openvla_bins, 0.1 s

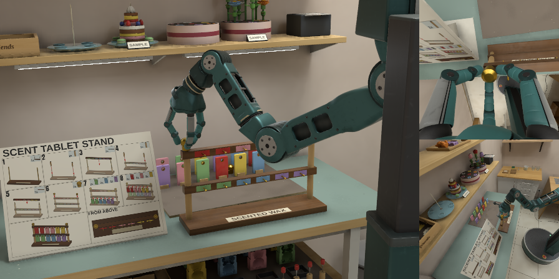R -65 5 1456, -6 92 38, 96 16 -23, 28, tips 0 -23 152, 20 12 152, -18 10 152. Base. Camera 667, -3 -96 -28

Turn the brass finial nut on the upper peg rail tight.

128 127 128 126 96 119 53 128 128 128 128 128 128 128 128 128 128 128 128
